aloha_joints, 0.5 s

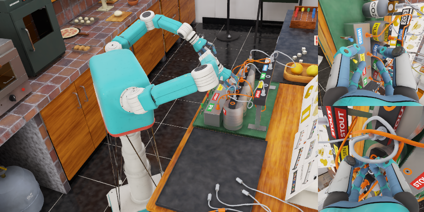R joints 107 52 -95 104 -109 85 149, 555 -224 195, 53 -35 -77, -14 86 -48, 5, tips 0 -13 122, 3 0 117, 0 6 118, -16 0 123. L joints 97 54 -79 102 -103 48 80, 569 71 238, 56 -45 -69, 82 18 55, 36, tips 0 25 123, 25 0 123, 0 -25 123, -25 0 123. Torso joints 453. Base. Camera -155 -1440 1138, 19 78 -59, 94 -31 -11
[1.691, 0.947, -1.373, 1.779, -1.794, 0.845, 1.399, 0.29, 0.000, 0.025, 0.123, 0.025, 0.000, 0.123, 0.000, -0.025, 0.123, -0.025, 0.000, 0.123, 1.861, 0.906, -1.661, 1.808, -1.908, 1.482, 2.592, 0.04, 0.000, -0.013, 0.122, 0.003, 0.000, 0.117, 0.000, 0.006, 0.118, -0.016, 0.000, 0.123, 0.453, 0.000, 0.000, 0.000]

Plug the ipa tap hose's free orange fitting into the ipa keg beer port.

[1.690, 0.944, -1.374, 1.775, -1.795, 0.844, 1.397, 0.29, 0.000, 0.025, 0.123, 0.025, 0.000, 0.123, 0.000, -0.025, 0.124, -0.025, 0.000, 0.123, 1.854, 0.902, -1.685, 1.812, -1.919, 1.461, 2.608, 0.00, 0.000, 0.020, 0.092, -0.029, 0.000, 0.080, 0.000, -0.029, 0.079, 0.027, 0.000, 0.076, 0.453, 0.000, 0.000, 0.000]
